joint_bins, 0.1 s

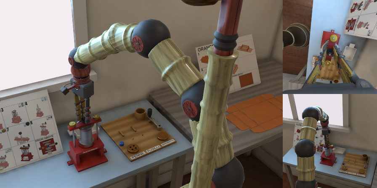R joints -2 25 26 74 0 55 89, 691 22 233, 0 0 -100, 100 5 0, 26. Torso joints 272. Camera -304 641 1118, 61 -57 -55, -67 -74 3

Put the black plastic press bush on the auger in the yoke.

128 128 128 128 128 127 128 0 128
